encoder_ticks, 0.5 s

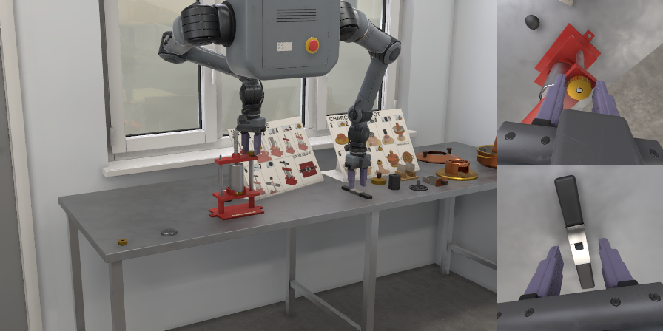R joints 57 65 -124 77 -24 -2 -76, 286 -533 801, 0 -1 -100, 4 -100 1, 48. L joints 77 -3 -111 96 -71 -15 130, 310 -66 987, 0 0 -100, -86 -52 0, 38. Torso joints 609. Base. Camera -1715 1017 1529, 86 -45 -25, -47 -88 0
2693,2791,635,2930,1771,2023,1178,48,2925,2013,790,3143,1236,1876,3531,38,609,0,0,2048

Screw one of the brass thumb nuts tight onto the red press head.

2693,2791,635,2929,1771,2023,1178,48,2928,2010,787,3142,1239,1880,3494,18,609,0,0,2048
